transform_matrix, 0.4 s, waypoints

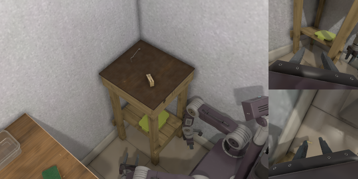R 361 -238 101, -13 -12 -98, -65 76 -1, 42. L 553 169 304, 51 -81 -31, -85 -53 0, 60. Camera -143 733 2053, 47 -43 -77, -74 -66 -8
right matrix: -0.747 -0.652 -0.128 0.361 -0.641 0.758 -0.117 -0.238 0.173 -0.005 -0.985 0.101; gripper: 0.042
left matrix: 0.164 -0.847 0.506 0.553 -0.259 -0.532 -0.806 0.169 0.952 0.001 -0.307 0.304; gripper: 0.060

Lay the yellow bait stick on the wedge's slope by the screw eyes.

right matrix: -0.974 -0.220 -0.047 0.388 -0.220 0.975 -0.011 -0.249 0.049 0.000 -0.999 0.054
left matrix: 0.164 -0.847 0.506 0.553 -0.259 -0.532 -0.806 0.169 0.952 0.001 -0.306 0.304
